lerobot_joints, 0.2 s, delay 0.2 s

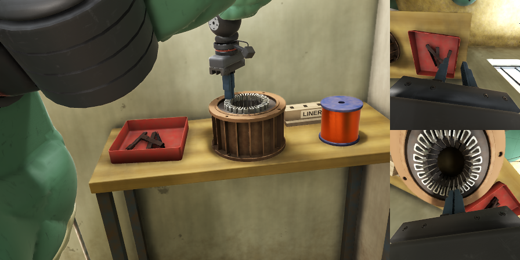R joints -58 134 36 110 102 -56 -10, 726 -319 148, 0 0 -100, -87 49 0, 2. L joints 100 31 -105 120 -88 77 -93, 616 6 207, 0 0 -100, 0 100 0, 30. Torso joints 858. Base. Camera -243 -417 492, 89 19 -42, 17 -98 -10
{"right_j1.pos": -58.3, "right_j2.pos": 134.2, "right_j3.pos": 36.2, "right_j4.pos": 110.3, "right_j5.pos": 102.3, "right_j6.pos": -55.5, "right_j7.pos": -10.5, "right_grip.pos": 2, "left_j1.pos": 99.9, "left_j2.pos": 31.2, "left_j3.pos": -105.0, "left_j4.pos": 119.9, "left_j5.pos": -87.8, "left_j6.pos": 77.4, "left_j7.pos": -92.9, "left_grip.pos": 27, "t1.pos": 858.1, "forward.pos": 0.0, "left.pos": 0.0, "turn_left.pos": 0.0}

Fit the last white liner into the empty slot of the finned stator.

{"right_j1.pos": -51.1, "right_j2.pos": 128.4, "right_j3.pos": 35.8, "right_j4.pos": 113.5, "right_j5.pos": 104.1, "right_j6.pos": -61.6, "right_j7.pos": -13.8, "right_grip.pos": 38, "left_j1.pos": 100.1, "left_j2.pos": 31.3, "left_j3.pos": -104.9, "left_j4.pos": 120.4, "left_j5.pos": -87.8, "left_j6.pos": 77.5, "left_j7.pos": -92.5, "left_grip.pos": 27, "t1.pos": 857.7, "forward.pos": 0.0, "left.pos": 0.0, "turn_left.pos": 0.0}
